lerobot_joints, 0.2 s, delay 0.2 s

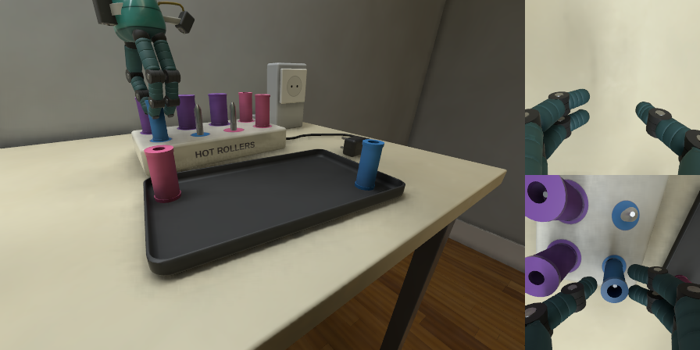R joints 112 50 -70 83 93 -95 -136, 569 -107 900, 0 -1 -100, -97 -25 1, 30, tips 0 -24 146, 12 23 147, -12 23 146. L joints 91 82 -43 115 -79 103 57, 454 269 950, 0 -2 -100, 100 0 0, 46, tips 0 32 146, 12 -31 147, -12 -31 147. Torso joints 384. Base. Head -33 24. Camera 173 -50 943, 77 -50 -41, -55 -84 0
{"right_j1.pos": 111.8, "right_j2.pos": 49.6, "right_j3.pos": -69.8, "right_j4.pos": 83.4, "right_j5.pos": 93.0, "right_j6.pos": -95.2, "right_j7.pos": -135.9, "right_grip.pos": 24, "right_thumb_x.pos": 0.0, "right_thumb_y.pos": -24.1, "right_thumb_z.pos": 145.5, "right_index_x.pos": 11.5, "right_index_y.pos": 23.2, "right_index_z.pos": 147.0, "right_middle_x.pos": -11.5, "right_middle_y.pos": 23.2, "right_middle_z.pos": 146.4, "left_j1.pos": 91.5, "left_j2.pos": 81.5, "left_j3.pos": -43.2, "left_j4.pos": 114.5, "left_j5.pos": -79.1, "left_j6.pos": 103.2, "left_j7.pos": 57.0, "left_grip.pos": 36, "left_thumb_x.pos": 0.0, "left_thumb_y.pos": 32.1, "left_thumb_z.pos": 145.7, "left_index_x.pos": 11.5, "left_index_y.pos": -30.6, "left_index_z.pos": 146.7, "left_middle_x.pos": -11.5, "left_middle_y.pos": -31.0, "left_middle_z.pos": 146.7, "t1.pos": 384.4, "forward.pos": 0.0, "left.pos": 0.0, "turn_left.pos": 0.0, "pan.pos": -33.0, "tilt.pos": 23.9}

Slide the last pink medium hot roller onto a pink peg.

{"right_j1.pos": 114.9, "right_j2.pos": 51.0, "right_j3.pos": -67.5, "right_j4.pos": 85.2, "right_j5.pos": 95.8, "right_j6.pos": -99.4, "right_j7.pos": -133.0, "right_grip.pos": 27, "right_thumb_x.pos": 0.0, "right_thumb_y.pos": -26.3, "right_thumb_z.pos": 145.5, "right_index_x.pos": 11.5, "right_index_y.pos": 25.3, "right_index_z.pos": 147.0, "right_middle_x.pos": -11.5, "right_middle_y.pos": 25.3, "right_middle_z.pos": 146.4, "left_j1.pos": 91.5, "left_j2.pos": 81.5, "left_j3.pos": -43.2, "left_j4.pos": 114.5, "left_j5.pos": -79.1, "left_j6.pos": 103.2, "left_j7.pos": 57.0, "left_grip.pos": 36, "left_thumb_x.pos": 0.0, "left_thumb_y.pos": 32.0, "left_thumb_z.pos": 145.8, "left_index_x.pos": 11.5, "left_index_y.pos": -30.9, "left_index_z.pos": 146.8, "left_middle_x.pos": -11.5, "left_middle_y.pos": -31.4, "left_middle_z.pos": 146.8, "t1.pos": 384.5, "forward.pos": -0.1, "left.pos": 0.0, "turn_left.pos": 0.0, "pan.pos": -33.0, "tilt.pos": 23.9}
